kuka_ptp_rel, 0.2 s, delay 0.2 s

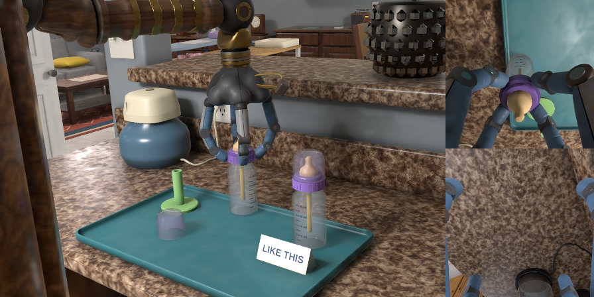R joints 82 50 -74 83 48 -98 85, 576 -670 265, 0 0 -100, -5 -100 0, 195, tips 0 -110 179, 109 0 179, 0 109 179, -109 0 179. L joints 1 39 -48 60 28 -88 63, 716 -39 138, 0 0 -100, -92 -40 0, 50, tips 0 35 177, 34 0 178, -1 -35 178, -35 0 177. Torso joints 733. Camera -291 -366 468, 90 33 -29, 33 -94 -6

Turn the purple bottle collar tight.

R: PTP_REL {A1 -0.12, A2 0.05, A3 0.03, A4 -0.15, A5 0.02, A6 0.03, A7 0.00}
L: PTP_REL {A1 0.20, A2 0.12, A3 -0.75, A4 -0.27, A5 0.29, A6 0.66, A7 -4.47}
L: GRIP(34.8)
